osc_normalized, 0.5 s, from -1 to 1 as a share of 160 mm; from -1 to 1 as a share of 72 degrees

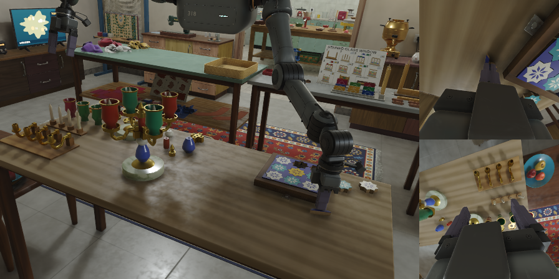R 404 -473 357, 31 -3 -95, -19 -98 -3, 94. L 522 541 32, 0 0 -100, -98 -19 0, 3. Base. Camera 1406 461 605, -86 -28 -42, -33 94 6

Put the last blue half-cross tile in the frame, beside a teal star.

[0.000, 0.000, 0.000, 0.000, 0.000, 0.000, -1.00, -0.024, -0.007, 0.051, 0.000, 0.000, 0.000, 0.11, 0.000, 0.000, 0.000]
